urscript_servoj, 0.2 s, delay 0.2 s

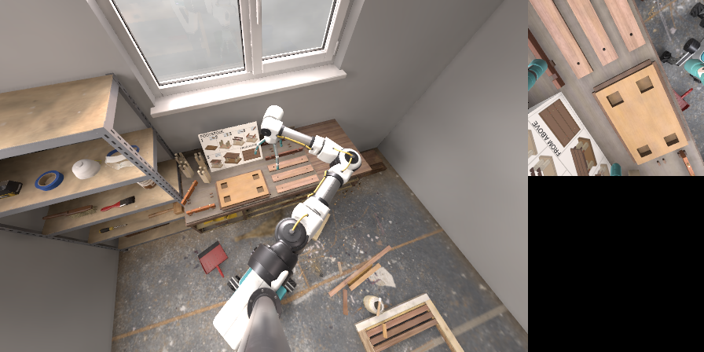R joints 83 94 -73 114 94 -99 -70, 387 -571 341, 0 0 -100, 0 100 0, 175, tips 0 -96 200, 83 48 200, -83 48 200. Torso joints 481. Base. Head -50 60. Camera 16 -66 1189, 32 -38 -87, -77 -64 0
servoj([1.4502, 1.6476, -1.2781, 1.9861, 1.6434, -1.7253, -1.2262])
rq_move(0)
set_thumb([0.000, -0.096, 0.200])
set_index([0.083, 0.048, 0.200])
set_middle([-0.083, 0.048, 0.200])
set_torso([0.481])
set_base([0.000, 0.000, 0.0000])
set_head([-0.8722, 1.0466])

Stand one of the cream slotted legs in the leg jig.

servoj([1.4501, 1.6514, -1.2784, 1.9880, 1.6434, -1.7240, -1.2284])
set_base([0.009, 0.007, 0.2098])
